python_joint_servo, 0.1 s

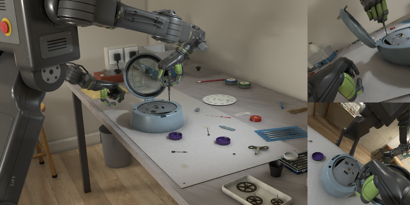R joints 72 13 -82 31 109 -106 -131, 502 -147 124, -9 6 -99, -87 48 10, 0, tips 18 36 106, 19 54 107, 7 45 62, -10 43 56, -22 42 50. L joints 44 43 -92 103 -17 -37 97, 450 78 26, 22 -29 -93, -91 29 -31, 3, tips 17 -34 107, 18 -60 107, 6 -43 74, -10 -40 66, -21 -39 59. Torso joints 471. Base. Camera -620 -997 554, 73 60 -33, 62 -78 -4
right.servo_j([1.251, 0.221, -1.429, 0.547, 1.903, -1.847, -2.295])
right.gripper.move(0.000)
right.move_thumb(0.018, 0.036, 0.106)
right.move_index(0.019, 0.054, 0.107)
right.move_middle(0.007, 0.045, 0.062)
right.move_ring(-0.010, 0.043, 0.056)
right.move_little(-0.022, 0.042, 0.050)
left.servo_j([0.767, 0.756, -1.612, 1.802, -0.293, -0.645, 1.701])
left.gripper.move(0.003)
left.move_thumb(0.017, -0.034, 0.107)
left.move_index(0.018, -0.060, 0.107)
left.move_middle(0.006, -0.043, 0.074)
left.move_ring(-0.010, -0.040, 0.066)
left.move_little(-0.021, -0.039, 0.059)
torso.move(0.471)
base.move(0.000, 0.000, 0.000)

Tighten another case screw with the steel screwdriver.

right.servo_j([1.250, 0.223, -1.428, 0.552, 1.903, -1.846, -2.293])
right.move_thumb(0.019, 0.041, 0.103)
right.move_index(0.020, 0.049, 0.104)
right.move_middle(0.007, 0.045, 0.063)
right.move_ring(-0.010, 0.043, 0.057)
right.move_little(-0.022, 0.042, 0.051)
left.move_middle(0.006, -0.043, 0.073)
